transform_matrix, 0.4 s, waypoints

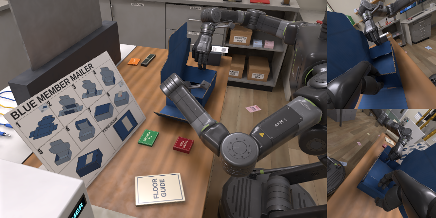R 455 -134 99, 0 -4 -100, 9 99 -4, 29, tips 15 25 125, 24 68 125, 7 69 125, -10 40 67, -22 39 59. L 466 108 44, -17 -26 -95, -21 95 -22, 0, tips 9 -47 122, 16 -57 126, 7 -45 62, -11 -42 55, -22 -41 51. Base. Camera 300 948 637, 25 -77 -59, -95 -31 0
right matrix: -0.996 0.093 -0.002 0.455 0.093 0.995 -0.036 -0.134 -0.001 -0.036 -0.999 0.099; gripper: 0.029; thumb: 0.015 0.025 0.125; index: 0.024 0.068 0.125; middle: 0.007 0.069 0.125; ring: -0.010 0.040 0.067; little: -0.022 0.039 0.059
left matrix: -0.962 -0.213 -0.169 0.466 -0.165 0.951 -0.260 0.108 0.217 -0.222 -0.951 0.044; gripper: 0.000; thumb: 0.009 -0.047 0.122; index: 0.016 -0.057 0.126; middle: 0.007 -0.045 0.062; ring: -0.011 -0.042 0.055; little: -0.022 -0.041 0.051
base: 0.000 0.000 0.000

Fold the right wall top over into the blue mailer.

right matrix: -0.996 0.093 -0.003 0.456 0.093 0.995 -0.037 -0.133 0.000 -0.037 -0.999 0.098; gripper: 0.018; thumb: 0.015 0.031 0.125; index: 0.024 0.063 0.125; middle: 0.007 0.064 0.125; little: -0.021 0.039 0.059
left matrix: -0.954 -0.218 -0.206 0.463 -0.165 0.955 -0.246 0.110 0.250 -0.201 -0.947 0.030; thumb: 0.017 -0.059 0.117; index: 0.019 -0.038 0.118; middle: 0.006 -0.045 0.062; ring: -0.010 -0.042 0.056; little: -0.021 -0.041 0.052
